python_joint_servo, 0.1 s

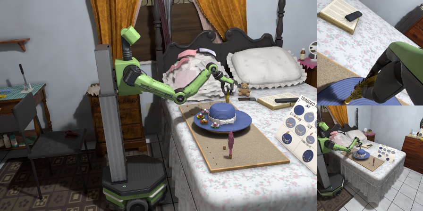R joints 56 1 78 -94 2, 706 -169 219, 5 0 -100, 100 -4 4, 6, tips 15 32 124, 16 63 125, 6 44 69, -10 40 61. Torso joints 534. Base. Camera 60 -1944 872, 9 93 -36, 99 -12 -7
arm.servo_j([0.973, 0.025, 1.362, -1.644, 0.030])
arm.gripper.move(0.006)
arm.move_thumb(0.015, 0.032, 0.124)
arm.move_index(0.016, 0.063, 0.125)
arm.move_middle(0.006, 0.044, 0.069)
arm.move_ring(-0.010, 0.040, 0.061)
torso.move(0.534)
base.move(0.000, 0.000, 0.000)

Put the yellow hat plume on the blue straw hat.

arm.servo_j([0.968, 0.031, 1.369, -1.648, 0.035])
arm.gripper.move(0.000)
arm.move_thumb(0.016, 0.039, 0.122)
arm.move_index(0.016, 0.057, 0.124)
arm.move_middle(0.006, 0.044, 0.067)
arm.move_ring(-0.010, 0.040, 0.058)
